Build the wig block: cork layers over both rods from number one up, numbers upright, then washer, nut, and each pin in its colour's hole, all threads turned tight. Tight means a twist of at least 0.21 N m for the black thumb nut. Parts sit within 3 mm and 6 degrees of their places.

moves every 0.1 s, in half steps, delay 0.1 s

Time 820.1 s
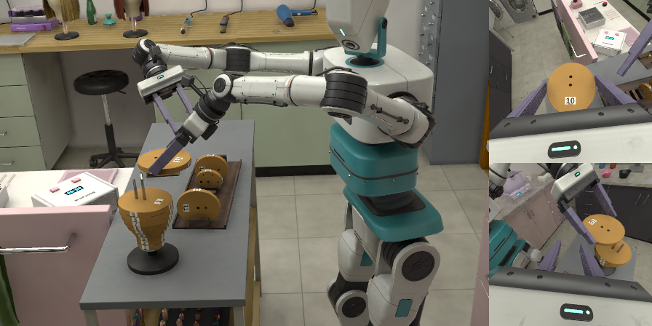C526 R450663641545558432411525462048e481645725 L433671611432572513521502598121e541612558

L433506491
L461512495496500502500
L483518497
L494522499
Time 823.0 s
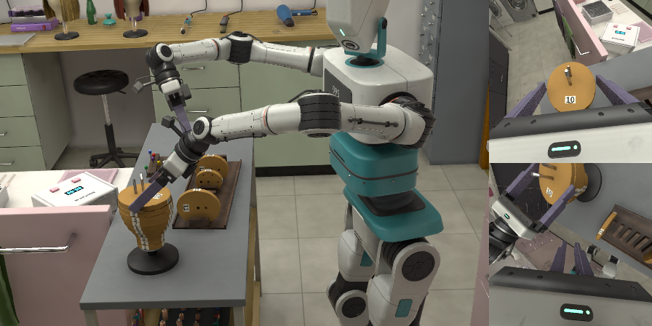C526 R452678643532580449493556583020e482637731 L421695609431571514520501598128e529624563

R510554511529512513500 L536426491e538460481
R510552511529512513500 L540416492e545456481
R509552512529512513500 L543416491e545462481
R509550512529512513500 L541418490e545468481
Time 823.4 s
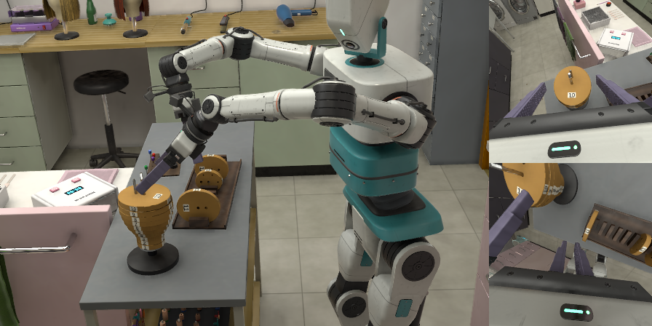C526 R455692646519593469498532595020e483633730 L428678608430570514520501598128e537616559

R509550512529512513500 L539422491e540474485
R509550512527512514500 L529440494e530482490
R507546511525510513500 L518462497e518488494
R504534509520508510500 L507484497e508494498
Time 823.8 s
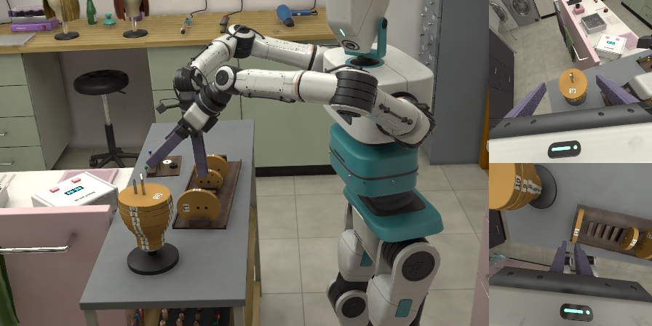C526 R457703649506599489505511599020e484630725 L437662606430570514520501598128e546610555

R504522505513506506500 L500496500
R502510504507502504500
hold
hold
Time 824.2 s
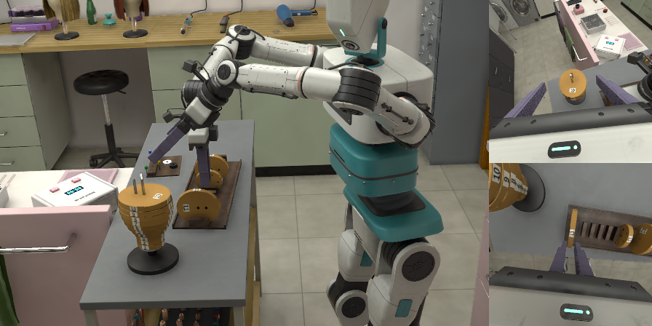C526 R458709651500600500509500600020e484629720 L438660606430570514520501598128e547609555

hold
R500502500
R500506500
R500512500
R498516499
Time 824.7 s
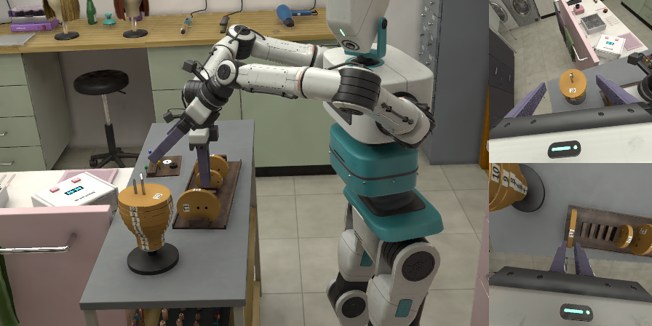C526 R458709651500600500508500600020e484629720 L438660606430570514520501598128e547610555

R498524499
R500532500
R501536498
R501536498
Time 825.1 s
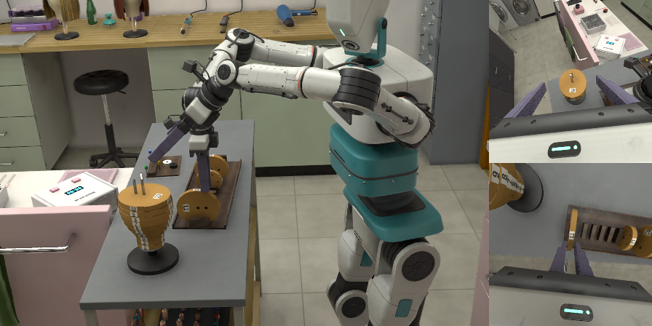C526 R457714651500600500508500600020e483632720 L438660606430571514520501598128e547610555

R500528500
R500516500
R500508500
hold
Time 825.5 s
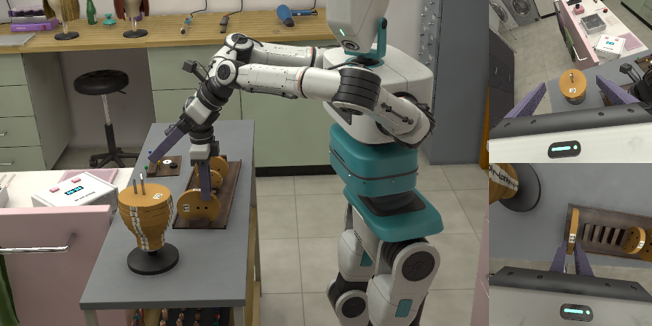C526 R458720650500600500508500600020e482635719 L438660606430571514520501598128e547610555

hold
R500500500500500500480
hold
hold
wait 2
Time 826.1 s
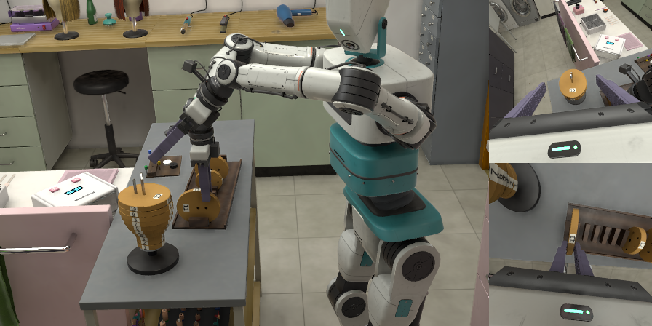C526 R458721650500600500508500600014e482636719 L438660606430570514520501598128e547610555

hold
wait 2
R500482500 L513494501497504501500
R500458500e504478500 L528488503494510501500
R500428500e510462504 L550478507491516504500
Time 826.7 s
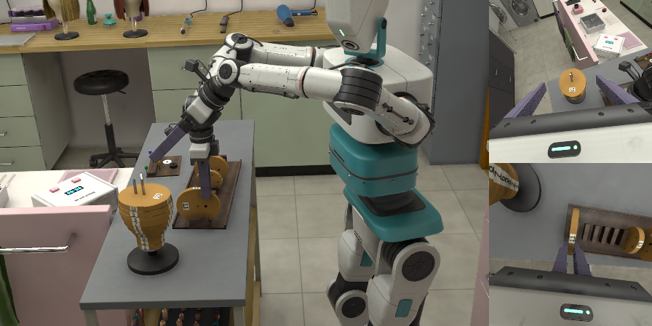C526 R457718650500600500508500600014e482635719 L439659606430570514522503597128e548609555

R500408500e513456506 L566474510487520506500
R502410497497494498500e513460506 L577480512484524507500
R501426494494488499500 L579492513482526506500
R499448490491482499500 L577512512481524507500
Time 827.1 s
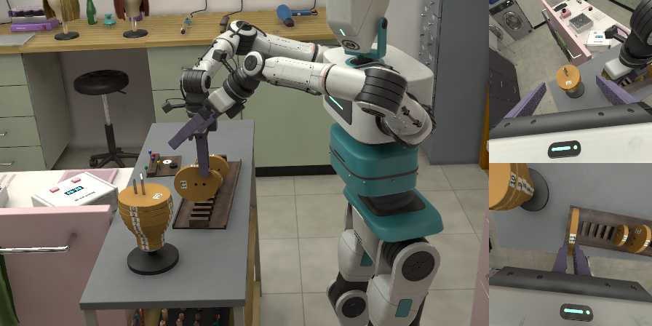C526 R458700650500600498505502600014e485626721 L455654609430569518538514592128e558608549

R498468487487474499500 L574528513481524507500
R499482483485470498500 L570540512482524506500
R502490482482468498500 L564546511485522505500e535522474
R502492482482468498500 L548536506491518504500e529516483
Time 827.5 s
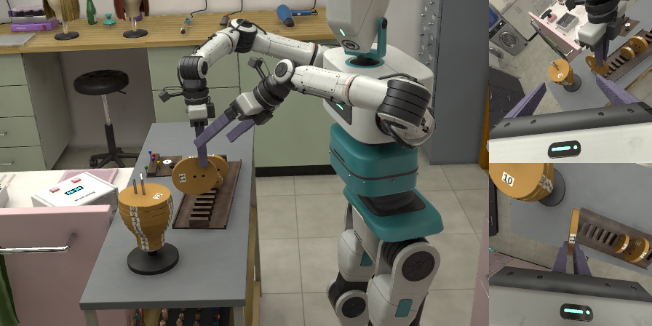C526 R458693647503599490488511599014e485626724 L469660611429568521551528582128e568612542

R501492484482468498500 L530522504489514503500e518508490
R501492484482466498500 L515512502477524507500
R501490484482466498500 L503504502462536512500
R502490482484468499500 L500500500450548516500
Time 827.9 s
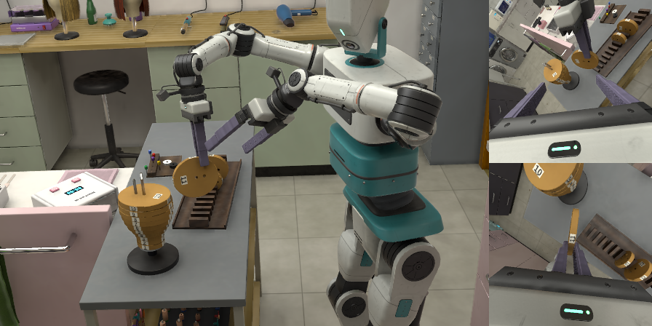C526 R458691643509597476461526588014e484630727 L477665613430567523563543565128e572615539

R503490483484468499500 L500500500441558520500
R503490483481468500500 L500500500435560521500e501494503
R502490485481468500500 L498500499435560521500
R502490485480468502500e496514500 L499500502437562522500
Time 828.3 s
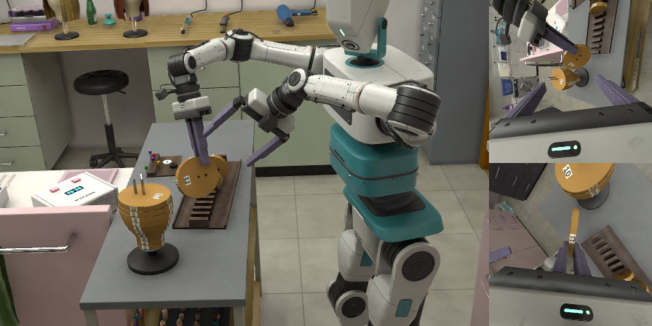C526 R459689640516593467443536574014e483634728 L477665612430567523571569516128e572615539

R503488483481470505500 L500500500438560521500
R503488483480472506500 L501500498444552519500
R501488484478470505500 L500500500455542517500e502494504
R501490484478472505500 L500500500474524508500
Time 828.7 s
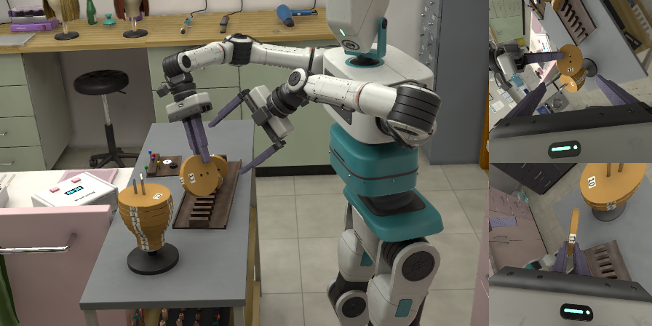C526 R459686636523587457425544549014e482638728 L477665612429567523549570448128e572615540

R501490484479472508500 L500500500492508502500
R501488484477474511500 L500500500
R502486482475474510500
R501488484475474510500
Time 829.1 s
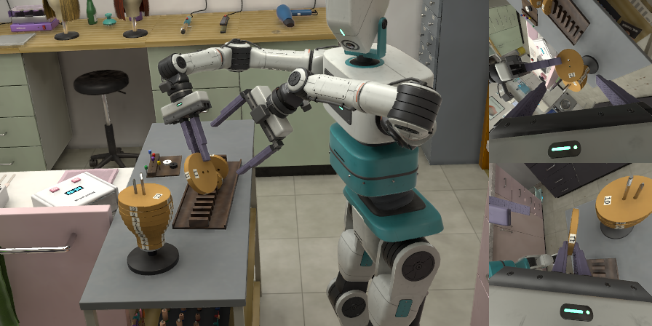C526 R459683632528580448414545524014e481643729 L477665613430567523544567440128e573614540

R501488484475474510500
R502488485475474510500
R502488485475474510500
R502488485475476510500e499516494
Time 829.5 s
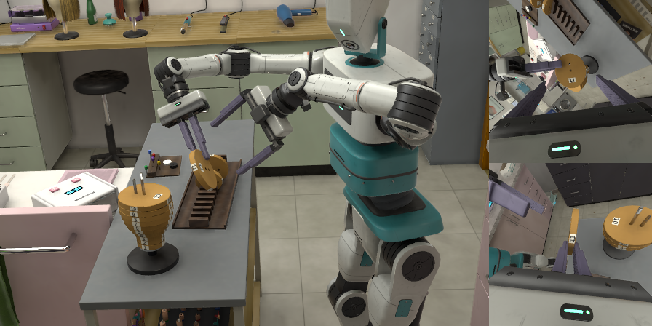C526 R460681629534572439409541497014e481648729 L477665613430567523544567440128e572614540

R502488485475476510500e498514492
R502486485475474510500e498518485
R504490486478476510500e498516480
R502492489481482507500e499512486
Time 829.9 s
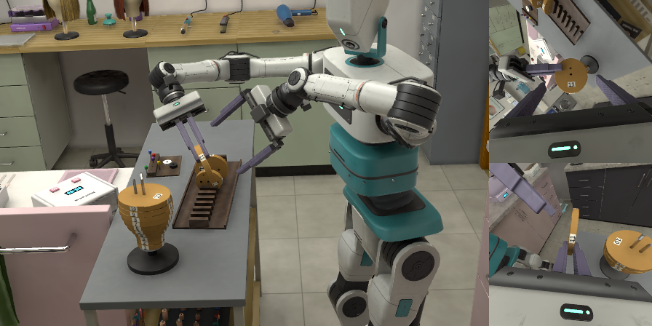C526 R460678625542562433409530472014e481652726 L477665613430567523544567440128e572614540

R501494494487488506500
R501496498493494503500
hold
hold
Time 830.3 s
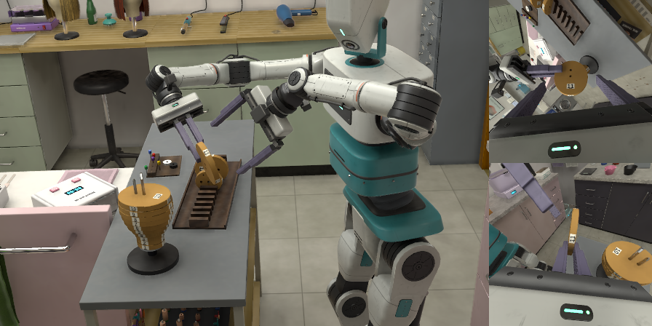C526 R461677624545558432411525462014e480654724 L477665613430567523544567440128e572614540

L493506503
L485516505
L473528509
L464536513502502501500
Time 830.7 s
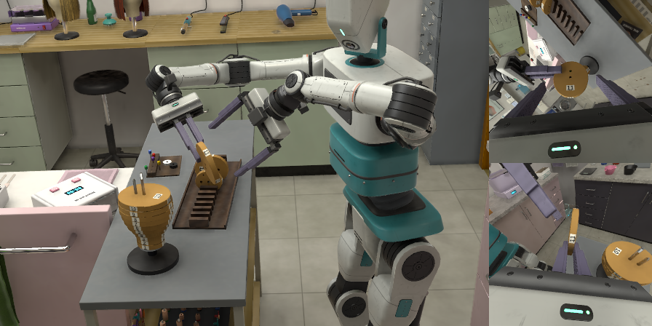C526 R461677624545558432411525462014e480654724 L474668613430567523544567440128e571614541

L461538514
L464536513
L472528511
R500500500 L481518507
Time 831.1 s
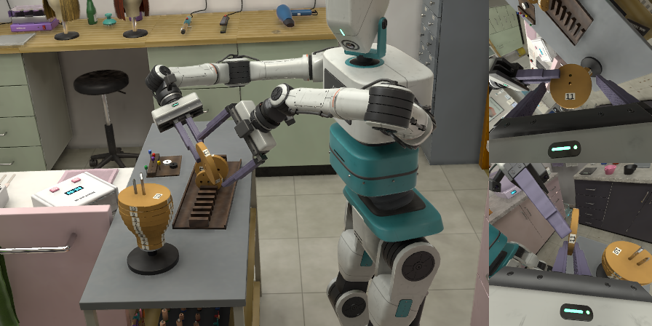C526 R461677624545558432411525462014e480654724 L466676616430567524543567440128e561615543

hold
hold
hold
L500500500500500500470
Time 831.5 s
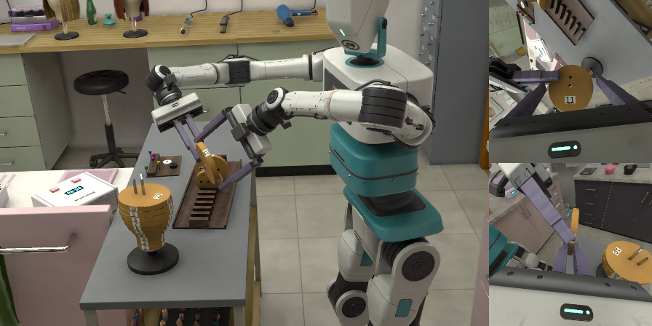C526 R461677624545558432411525462014e480654724 L464678617430567524543567440128e558615544

hold
hold
L498500499
hold
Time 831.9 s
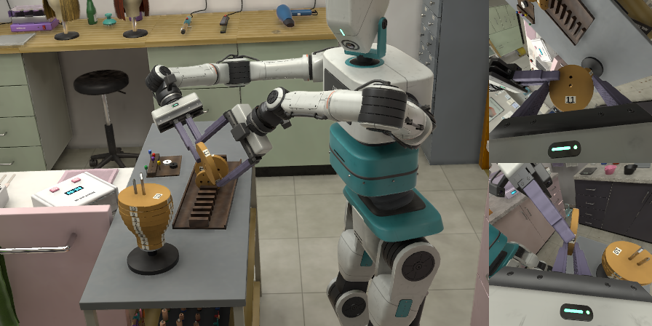C526 R461677624545558432411525462014e480654724 L464677617430567524543567440111e558615544

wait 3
R500500500500500500534
hold
hold
L500500500
hold
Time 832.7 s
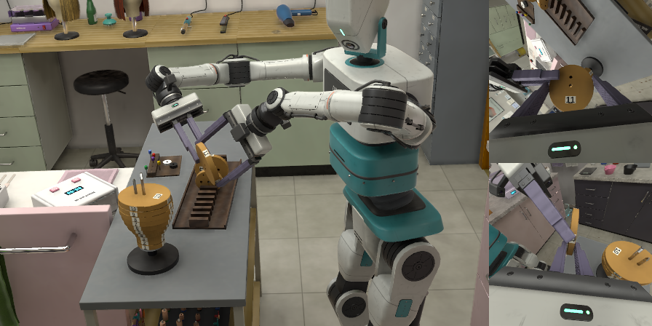C526 R461677624545558432411525463030e480654724 L464678617430567524543567440111e558615544

hold
R497496505
R492488514
R485480528 L496494500502498501500e501490506
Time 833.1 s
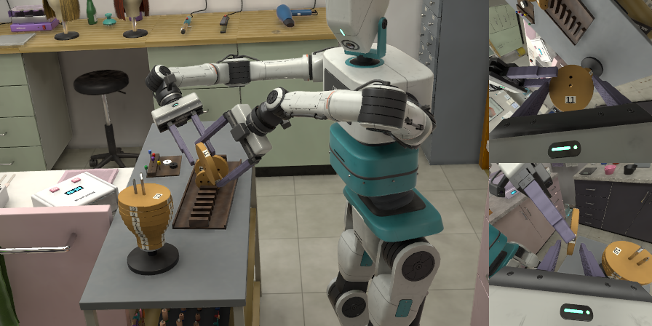C526 R460677624545558432411525463048e480653724 L464678617430567524543567440111e558615544

R477476545503500502500 L488482497503494499500e499486509
R478486562510502504540 L474466496506488494500e493482515
R488510577518506504540 L462448493510480492500e488476523
R495534588526508507540 L460446492511480493500e488478523
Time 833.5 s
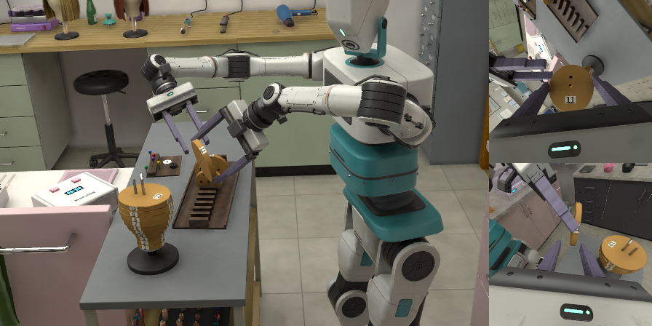C526 R456673634543561434410525464048e481650728 L461674616430567522548568444111e557612546

R500546596531508510540 L470458496509486496500
R504552596533508511540 L483474497517480496500
R506554597533508511540e520490566 L494490499534464490500
R504554601532510513523e523486566 L498498499552448485500
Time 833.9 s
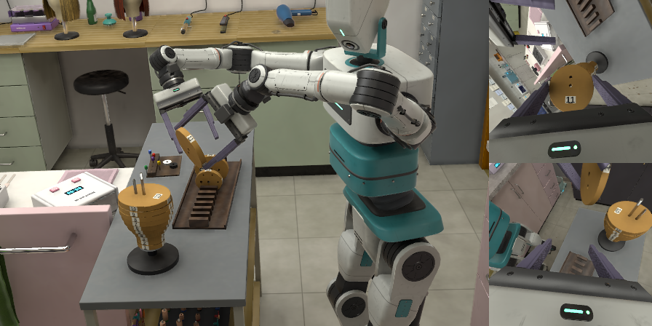C526 R455682655534577446406525476102e483649743 L455664615430569519558570459111e555609550

R502554600532510513500 L500500500564438483500
R503554598532510513500 L500500500570432482500
R502552600532512513500 L501502498571428480500e500496500
R504550601532512513500 L500500500572428478500
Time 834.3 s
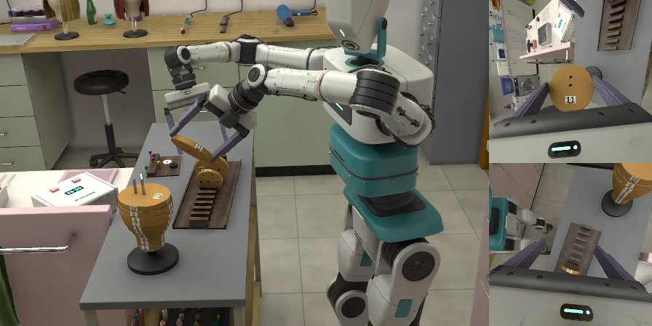C526 R456694677521591465402519489125e489647757 L454664615430569519571566523111e555610550

R504550601531512514500 L499498502573430481500
R502548600531512514500 L500500500567434483500e502500501
R503546598529510513500 L500500500559442484500
R503540584526510511500 L496502500542458488500
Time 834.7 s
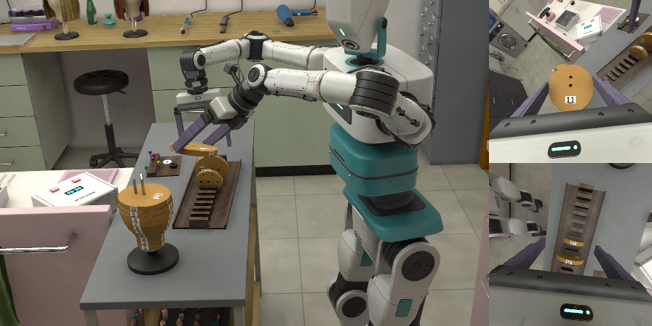C526 R456705699508599486400508503125e496648769 L454664615430569519548526583111e555609550

R501530559518508509500e518498520 L488508497520478494500
R501516533511504505500 L475518494508486495500
L461528490508486495500
L459526491508486495500
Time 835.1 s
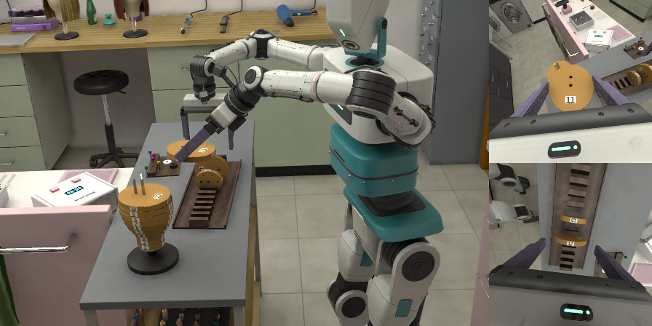C526 R456712713500600499400500509125e500648774 L452665614430569518530506595111e552610551

L469520493507488497500
L483510497e488496512
R502500501
hold
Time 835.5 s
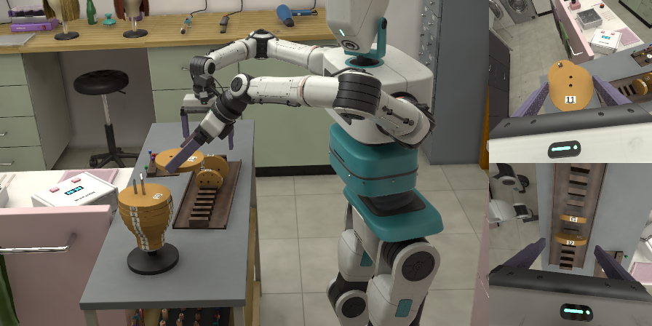C526 R456712714500600500400500509125e500648774 L445671613431571515521500598111e547611554

hold
hold
R500504500 L485500498498500499500
R500508500 L464500497
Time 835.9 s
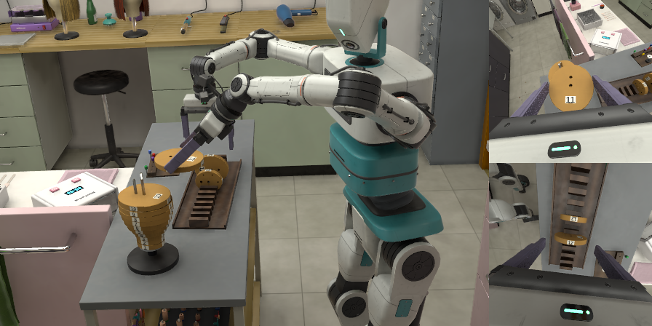C526 R456712714500600500400500509125e500648774 L444671612431570515521500598111e547611554

R498516499 L438502495497500498500
R498526499 L418502492495500497500
R498544499 L415502493494500499500
R500560500 L424504493496500500500
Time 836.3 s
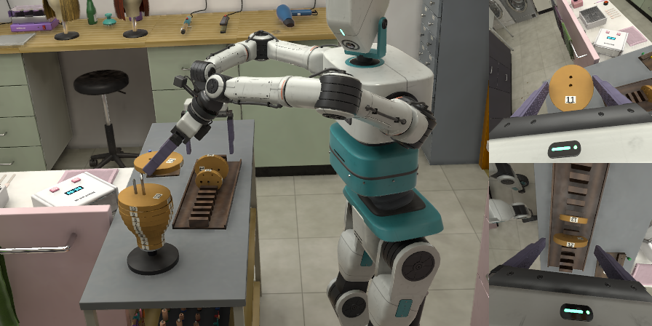C526 R456716714500600500400500509125e500649774 L432671611432573513521502598111e539614560

R500568500 L452510494497500501500
R500568500 L478516498
R503552499 L492520498
R502532501499500502471 L498522499
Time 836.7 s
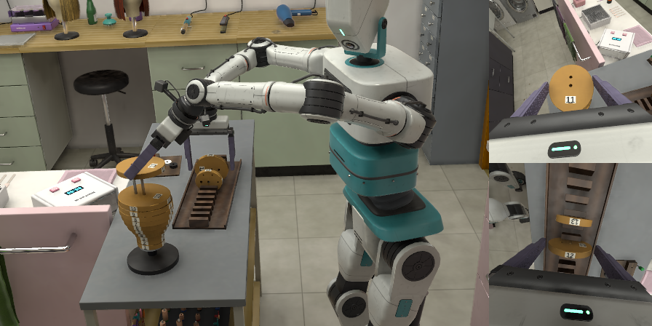C526 R456732713501600500400501509125e500654774 L420674610433573511521504598111e531618565

R500516500 L500518500
L502510501
L502504501
hold
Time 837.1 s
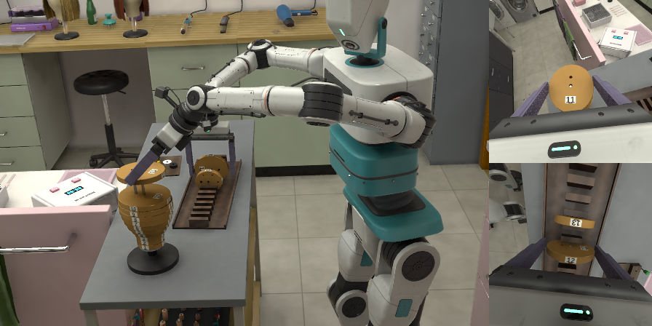C526 R456735713500600500400500509111e500656774 L420677610432573511521505598111e530619565

hold
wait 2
L499506502
R499496502 L499512502
R499482502 L499522502
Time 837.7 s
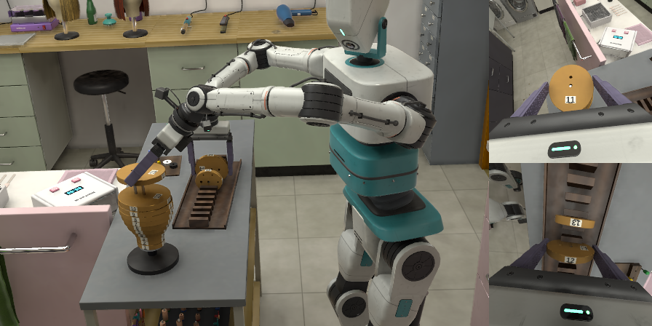C526 R456735713500600500400500509108e500656774 L420678610433573511521505598111e530620565

R500460500 L502528501e497504501
R501430498e500470500 L502532501506500501500e501506494
R500408496501498498500 L503530499510500504500
R500410488498494499500 L503530499508500502500
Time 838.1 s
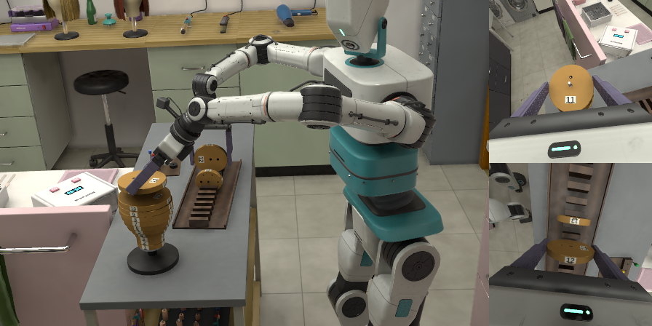C526 R456726713500600500400500509108e500652775 L420683610432572512521503598111e530621564

R501424479494488499500 L500526500
R503444464489480498500 L500520500500500500500
R503462450487474499500 L500514500
R503476441485470498500 L500510500
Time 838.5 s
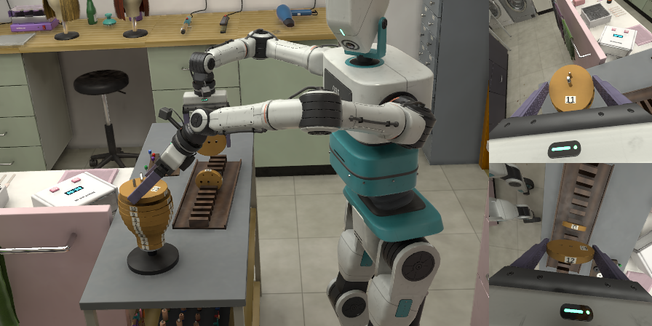C526 R457708709501600495400501499108e499648773 L420689610431571515521500598111e530623563

R505482438482468498500 L500506500500500500515
R505484438482468498500e483496478
R505484438482468498500
R504484437482468498500
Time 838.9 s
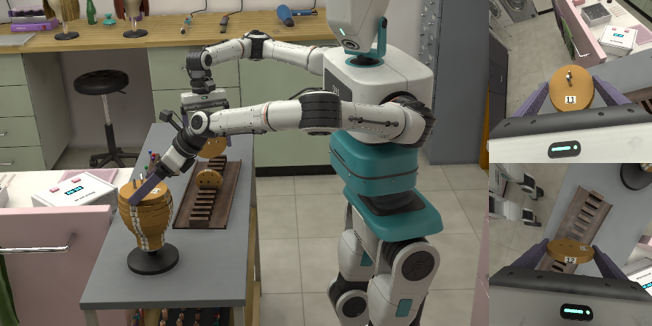C526 R458704695505599484403501475108e495647768 L420691610431571514521500598111e529624563

R505484438482466498500 L503498499
R505482438481466500500 L511488497
R505482438481468500500 L525472494
R505482438481468500500 L548454490500502500500
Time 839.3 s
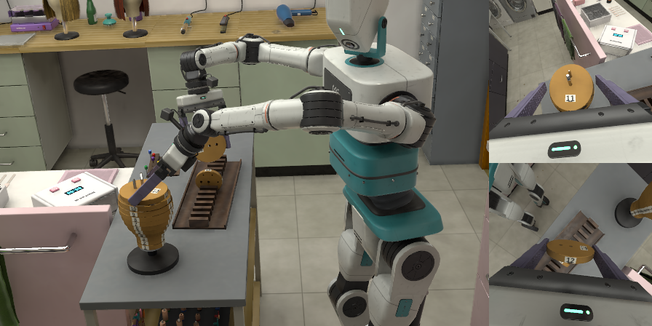C526 R459699679513595471414496448108e491648762 L422689609431571514521500598126e530623562

R505482438481468500500e482502465 L566440489499504502487
R508482437480470502500e486500470 L576442491496508502500
R507482439481470505500 L584452497492512505500
R504482439480472506500 L588464505489518507500
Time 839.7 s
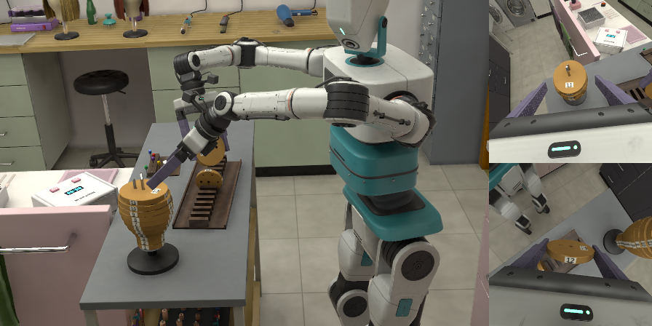C526 R461696665521590462430487430108e487649754 L437677607430570516525503597113e542616554

R504480437478472505500 L591472509485524509500e571488461
R505480438477472507500 L594478511484528511500e572496462
R505482438478472510500 L596478512484528511500e575504462
R505480438476474509500 L599478511482528510500e575512462
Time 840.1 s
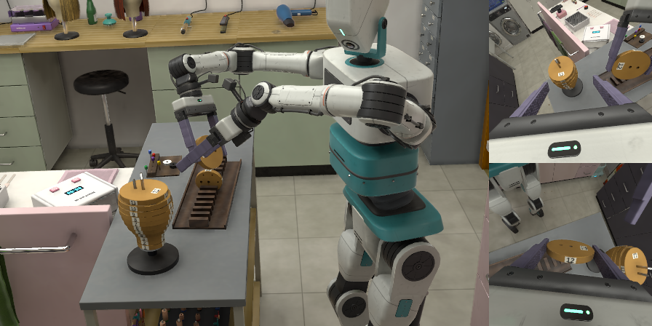C526 R462691651526584453448471420108e484651746 L457670610428566521541517590113e558613545

R504480439476476509500 L594480511484526511500e573518465
R504482439475476510500 L572486509487520510500
R504482437474474512500 L547492508487518506500
R503480438475474510500 L523496505476524509500
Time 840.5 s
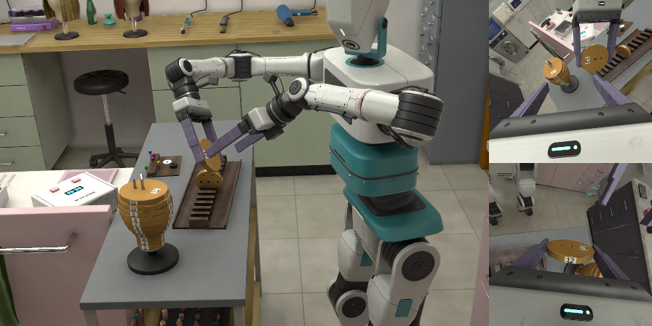C526 R464687637531576443467452418108e482654738 L475666612426562526554531579113e573617538

R504480439475476510500 L506500501460534515500
R506480440475476510500e496508457 L500502500448546520500e498510496
R506480440475474510500e498504454 L500502500440552522500
R504482439475476510500 L501500498436554524500
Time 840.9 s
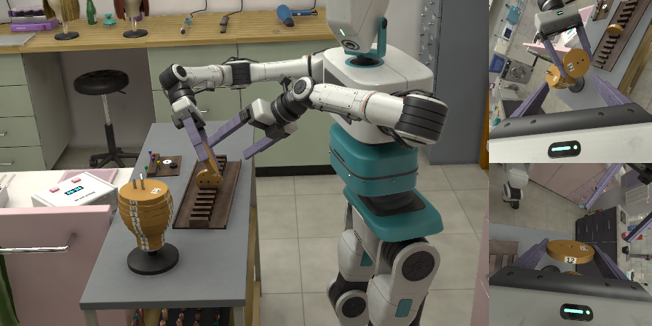C526 R465683626537568437485437424108e481657728 L477666612426562527566555552113e575619537

R505482442475478510500 L500498500435556526500
R506486456480482509500 L500500500435556526500
R503490472487488506500 L500500500436554524500
L500500500442548521500
